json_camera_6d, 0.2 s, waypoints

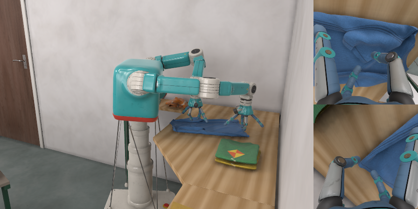R 466 122 1384, -1 96 27, 12 -27 96, 35, tips 0 -24 123, 97 0 108, 0 24 123, -96 0 108. L 223 82 1509, 0 96 27, -78 17 -60, 34, tips 0 24 123, 92 0 112, 0 -23 123, -97 0 108. Base. Camera 564, 0 -96 -28
{"right": {"position": [0.466, 0.122, 1.384], "rotation": [-0.993, -0.038, 0.109, 0.115, -0.269, 0.956], "gripper": 0.035, "thumb": [0.000, -0.024, 0.123], "index": [0.097, 0.000, 0.108], "middle": [0.000, 0.024, 0.123], "ring": [-0.096, 0.000, 0.108]}, "left": {"position": [0.223, 0.082, 1.509], "rotation": [0.626, 0.213, -0.750, -0.780, 0.173, -0.602], "gripper": 0.034, "thumb": [0.000, 0.024, 0.123], "index": [0.092, 0.000, 0.112], "middle": [0.000, -0.023, 0.123], "ring": [-0.097, 0.000, 0.108]}, "base": [0.000, 0.000, 0.000]}

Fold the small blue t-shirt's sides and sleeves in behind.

{"right": {"position": [0.467, 0.123, 1.385], "rotation": [-0.994, -0.033, 0.107, 0.112, -0.270, 0.956], "gripper": 0.035, "thumb": [0.000, -0.024, 0.123], "index": [0.097, 0.000, 0.108], "middle": [0.000, 0.024, 0.123], "ring": [-0.096, 0.000, 0.108]}, "left": {"position": [0.223, 0.084, 1.511], "rotation": [0.608, 0.218, -0.763, -0.794, 0.168, -0.585], "gripper": 0.034, "thumb": [0.000, 0.024, 0.123], "index": [0.096, 0.000, 0.109], "middle": [0.000, -0.023, 0.123], "ring": [-0.098, 0.000, 0.108]}, "base": [0.000, 0.000, 0.000]}
